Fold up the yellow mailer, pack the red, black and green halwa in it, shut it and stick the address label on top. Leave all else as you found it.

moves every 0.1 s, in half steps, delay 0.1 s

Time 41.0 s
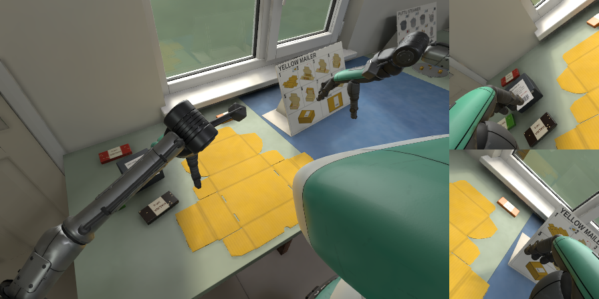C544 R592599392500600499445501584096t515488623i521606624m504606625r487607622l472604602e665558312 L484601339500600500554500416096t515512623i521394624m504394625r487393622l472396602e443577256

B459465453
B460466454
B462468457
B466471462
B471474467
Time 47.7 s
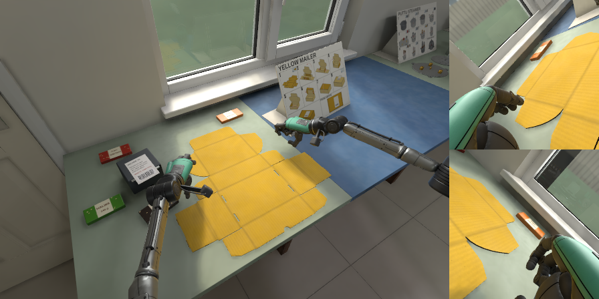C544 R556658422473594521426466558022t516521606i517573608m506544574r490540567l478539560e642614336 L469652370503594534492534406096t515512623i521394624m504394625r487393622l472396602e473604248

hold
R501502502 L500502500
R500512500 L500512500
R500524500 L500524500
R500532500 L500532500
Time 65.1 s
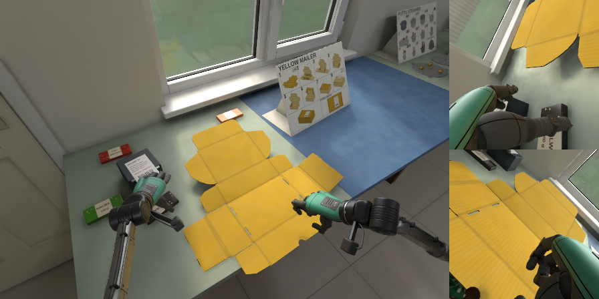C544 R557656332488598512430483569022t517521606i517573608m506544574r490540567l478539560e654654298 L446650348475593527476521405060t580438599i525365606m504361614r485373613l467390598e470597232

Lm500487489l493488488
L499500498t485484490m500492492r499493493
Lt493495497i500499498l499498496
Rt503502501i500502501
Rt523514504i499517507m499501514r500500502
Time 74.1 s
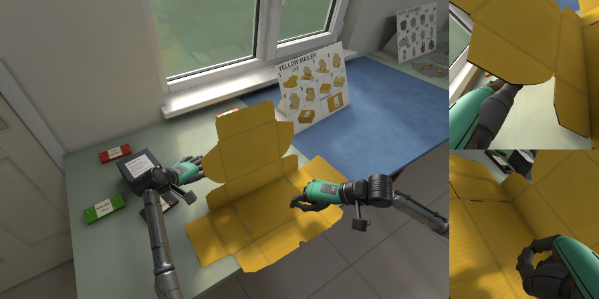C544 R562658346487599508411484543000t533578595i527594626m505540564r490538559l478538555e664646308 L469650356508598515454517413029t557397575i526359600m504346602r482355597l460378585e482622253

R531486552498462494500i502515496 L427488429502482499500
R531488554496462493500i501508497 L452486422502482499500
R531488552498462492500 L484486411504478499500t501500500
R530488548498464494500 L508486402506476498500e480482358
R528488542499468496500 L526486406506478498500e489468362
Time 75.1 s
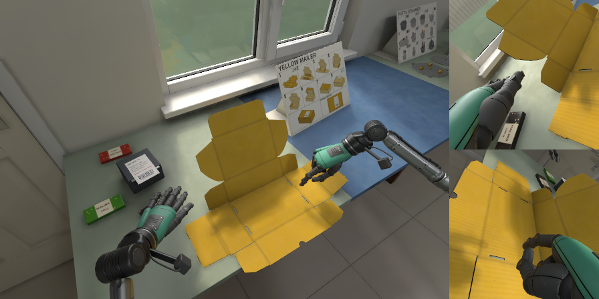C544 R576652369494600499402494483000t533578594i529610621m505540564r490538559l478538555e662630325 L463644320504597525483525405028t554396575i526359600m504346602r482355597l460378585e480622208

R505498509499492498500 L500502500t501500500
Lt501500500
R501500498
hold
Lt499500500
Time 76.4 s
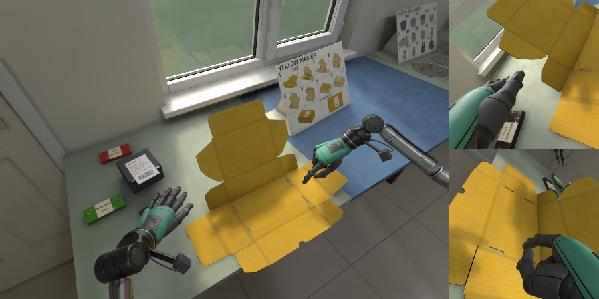C544 R577652370495600499402495479000t533578594i529610621m505540564r490538559l478538555e661629326 L463644320504597524483524404029t558397575i526359600m504348603r482355598l460378585e480622209

Lt497578545i490529520m501603485r506595500l512565512
Lt453592539i493523514m503583456r507590460l518579482
Lt442572521i497517508m502538453r505551450l514558460
Lt459540505i499509504m501507477
Lt484518497m500501493r500501491l504502483
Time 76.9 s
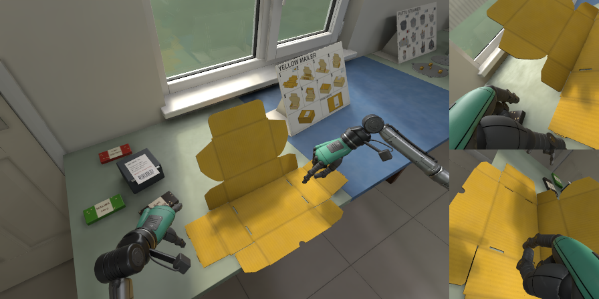C544 R577652370495600499402495479000t533578594i529610621m505540564r490538559l478538555e661629326 L463644320504597524483524404063t529502626i516391622m506456578r490460574l477461570e480622209

Lt491507498r500500495l502500495
Ll501500498
B499499506
B497498521
Lr500500499 B494496538
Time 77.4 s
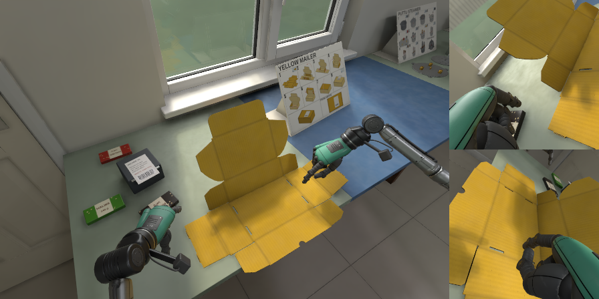C544 R575652370495600499403495478000t533578594i529610621m505540564r490538559l478538555e659629327 L462645318504597524484524404072t515512623i515395624m506457574r490460567l479461560e482622205

B492495547
B493495545
B495496533
hold
hold
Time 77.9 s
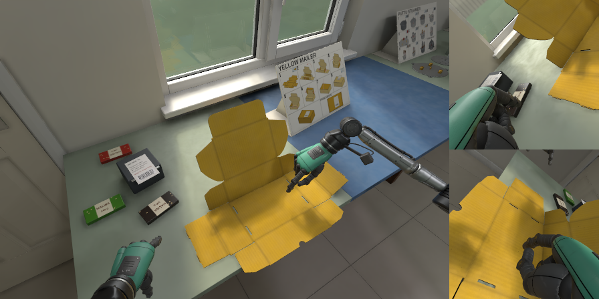C544 R560652363495600498406495465000t533578594i529610621m505540564r490538559l478538555e650629332 L455644296501597525498525403072t515512623i515395624m506457574r490460566l479461560e489622188

hold
hold
hold
hold
hold
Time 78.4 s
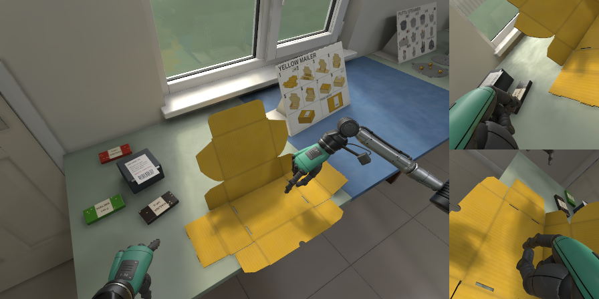C544 R560652363495600498407495465000t533578594i529610621m505540564r490538559l478538555e650629332 L455644296501597524498524403072t515512623i515395624m506457574r490460566l479461560e489622189

R487530520500506500500 L545496513506494500500t500495501i500501500
R477558537500512500500 L590492525511488501500t500489502i499506502
R478566535500510500500 L614490531513484503500t500485501i499511502
R487556522 L614490531513484503500t500487497i500515499
R494550510 L612490529513486503500t500489493i500512497
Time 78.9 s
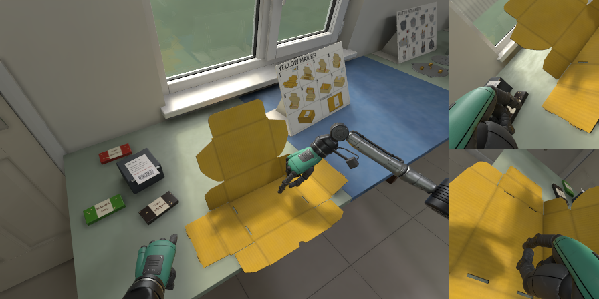C544 R556662369495600498405495470000t533578594i529610621m505540564r490538559l478538555e645631331 L472643302497595531506531405055t515500625i515403626m506457574r490460566l479461560e494627185

R501544502 L610490530515486500500t500490486i500509491
R501536498 L609492534515484500500t501490485i501510485e533556528
L601494545513484501500t501489489i501511486e536568548
Ri499497502 L591494560513484503500t501494494i502510490
L584494570515484502500i500503497
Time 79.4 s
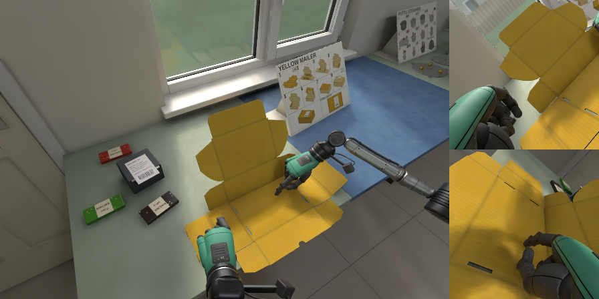C544 R556667370490599497405490471000t533578594i530614619m505540564r490538559l478538555e646633329 L501640311490591541518542411028t516483608i516423609m506457574r490460566l479461560e503641194

L582504563515482502500t500497499i500503499
Ri498493503 L585516545516478504500t500498500l500500499
Ri498492504 L591536514517474508500t500495499i501505498m500500498r500499498l500499498
Ri498491504 L594550487517470510500t500501500i500501500m501500500r500499500l501500500e623542470
Ri498490505 L581548471515474508500t500498499i500504499m500500499r500500499l501500499
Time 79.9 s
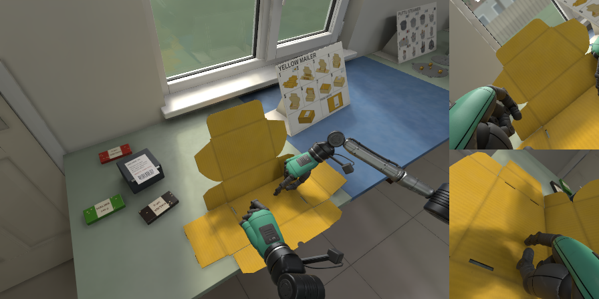C544 R556667370490599497405489471000t533578594i530617618m505540564r490538559l478538555e645633329 L524644322478583551532555423020t516478606i517429607m506457573r490460565l478461559e526657203

Ri498489505 L564538470512480507500t500501500i499498501m500500501r500500501l500500501
Ri498488505 L552534471510482506500
Ri498487505 L551536474510484506500l500500501
Ri498486505 L546544485508486506500i500499500e542496478
Ri498485506 L536554496505488505500e527500493
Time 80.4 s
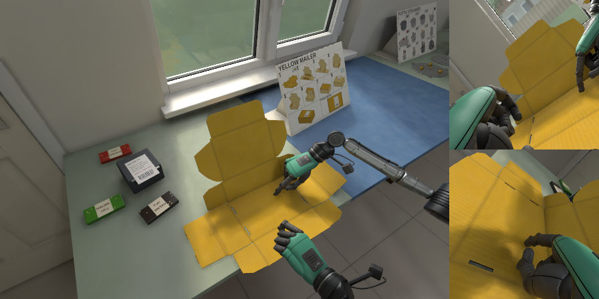C544 R555667370490599497405489471000t533578594i529615619m505540564r490538559l478538555e645633329 L540653314464576554542565437022t516479606i517427608m506457574r490459566l478461560e544657193

Ri498484506 L520558505
Ri498483506 L507556509
Ri498484505 L494548516500500500500
Ri498484505 L486536525
Ri498483505 L481518536
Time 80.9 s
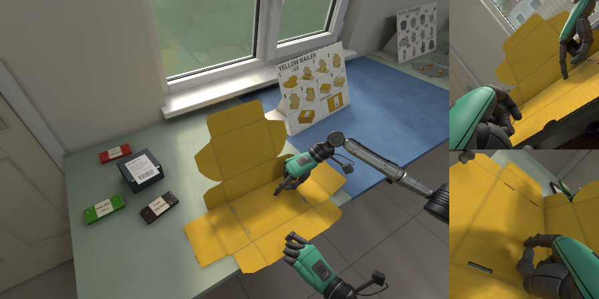C544 R555666369489599497405489471000t533578594i529613620m505540564r490538559l478538555e645633329 L544667316461574554543567440022t516479606i517427607m506457574r490459566l479461560e545658194

Ri498481505 L478504541
L481486530
Ri497479506 L490470515e497504518
L494454510e479504522
Ri497479506 L494444514e474506532
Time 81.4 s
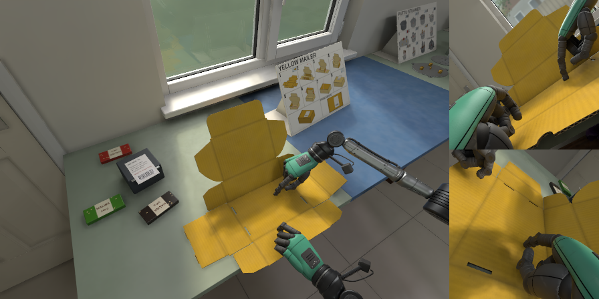C544 R555666369489599497405489471000t533578594i529613620m505540564r490538559l478538555e645633329 L540664323461574554544567440023t516480606i517427607m506457574r490459566l479461560e544659201

Ri497478506 L487440527t500499500e484506542
L481442536e482506555
Ri498478506 L474450549e469504567
Ri498477506 L468466558t501497499e456500574
L465482561e455494570
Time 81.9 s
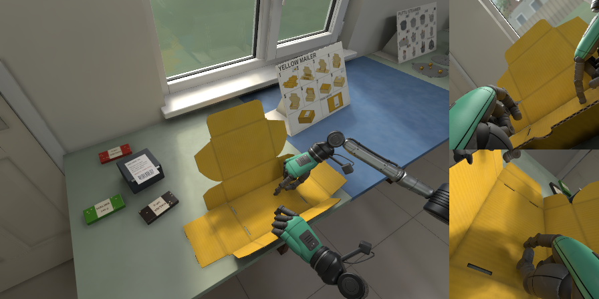C544 R555666369489599497405489471000t533578594i528612620m505540564r490538559l478538555e645633329 L536650331461574554543567440024t516481608i517427607m506457574r490459566l479461560e536660215

Ri498476506 L465496561t501496498e468494558
L468510557e483494544
L472520549t501496498e492496531
Ri498476506 L477524537500498500500t501496499e495496520
Ri497475506 L485524527
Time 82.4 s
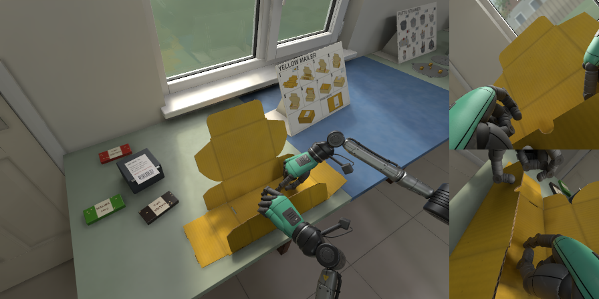C544 R555666369489599497405489471000t533578594i529612621m505540564r490538559l478538555e645633329 L529651344461574554543567440022t517479605i517427607m506457574r490459566l479461560e531659226

L490516517
Lt501498501
Ri498475505 Lt501499501
Lt501499502
Ri498474505
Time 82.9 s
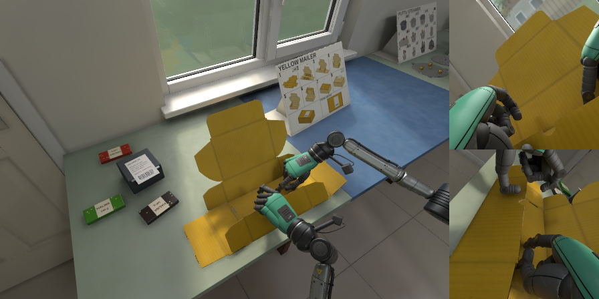C544 R555666369489599497405489471000t533578594i528611621m505540564r490538559l478538555e645633329 L527653346461574554544567440021t517478605i517427607m506457574r490459566l479461560e531659226

L497506503500500500500t501500502
L507492488t501500502
Ri498474505 L518480468
L527480453t500501502
L529488448
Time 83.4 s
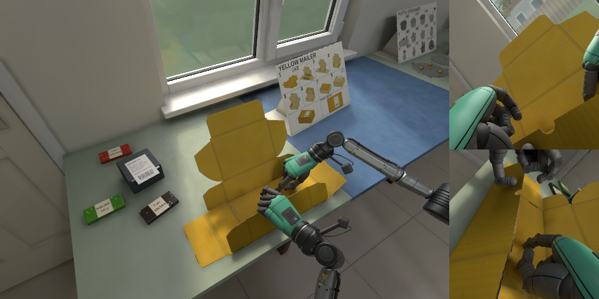C544 R554666369489599497405488471000t533578594i529610621m505540564r490538559l478538555e645633329 L531649340461574554544567440020t517477607i517427607m506457574r490459566l479461560e532660222

L529502448t499502501e518506452
L528508451498502499500
L516494460488510493500
L502470470478518487500t500500499
L490460478473522485500
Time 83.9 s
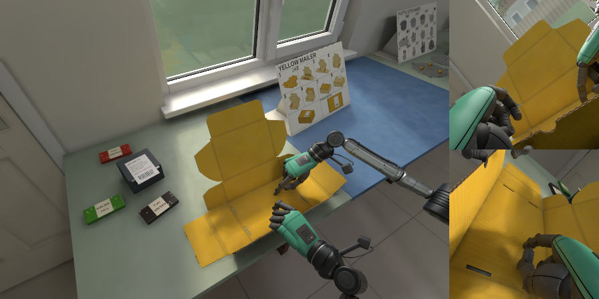C544 R554666369489599497405488471000t533578594i529610621m505540564r490538559l478538555e645633329 L536647327468580551542560433022t517479608i517427607m506457574r490459566l479461560e533660214

L483464482473526487500t500500499
L468476490479532491500
Ri498474506 L451486497484536496500
L443492495487536499500
L444496486487538499500
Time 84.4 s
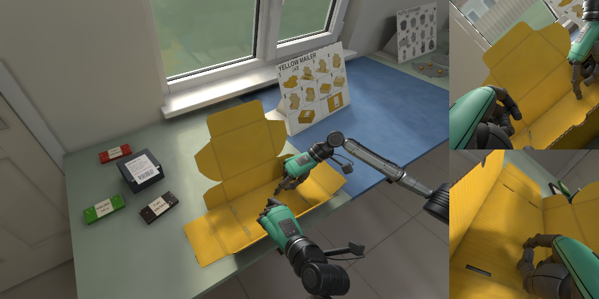C544 R554666369489599497405489471000t533578594i529610621m505540564r490538559l478538555e645633329 L527641324485589542523545414022t517479607i517427607m506457574r490459566l479461560e519656214

R509530502 L450498478487538497500
L454498475485538498500
L452498478485538498500
L448496483487538497500
Ri497473505 L447498488487536497500
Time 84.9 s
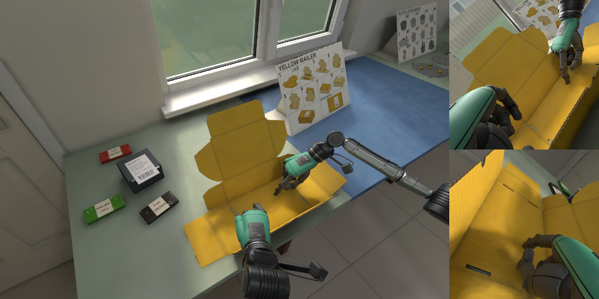C544 R554666369489599497405488471000t533578594i529610621m505540564r490538559l478538555e645633329 L514641317499594534492534406022t517479607i517427607m506457574r490459566l479461560e500643205

L447498490487536497500
L445500490485536498500
L446504492487538497500
L449512502489538499500
L451520509492538502500
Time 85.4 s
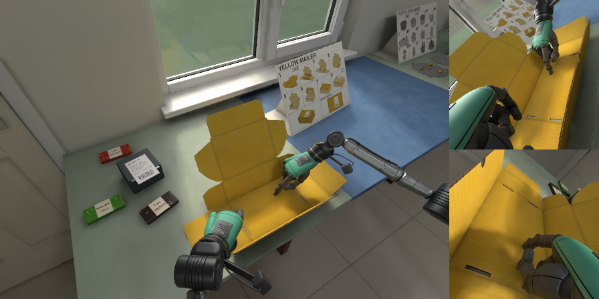C544 R554666369489599497405488471000t533578594i529610622m505540564r490538559l478538555e645633329 L501641314509597522462524411022t517479607i517427607m506457574r490459566l479461560e491634207

L450526514493538504500
L452528513493536504500
L470520510497524503500
hold
hold
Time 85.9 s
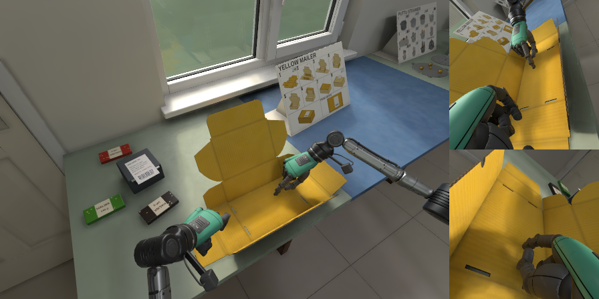C544 R554666369489599497405488471000t533578594i529610622m505540564r490538559l478538555e645633329 L492646316511598516440519422022t517479607i517427607m506457574r490459566l479461560e488632215

Ri496474504
hold
hold
L497502505498500501500
Ri497473505 L498504507
hold
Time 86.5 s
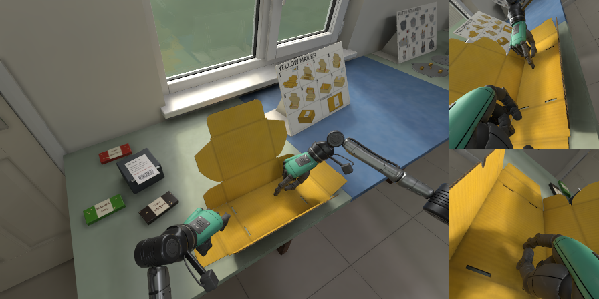C544 R554666369489599497405488471000t533578594i528610621m505540564r490538559l478538555e645633329 L492646316510598516440519422022t517479607i517427607m506457574r490459566l479461560e488631216

hold
hold
L479514508498516501500
L458526514495530504500
L447532519493538506500
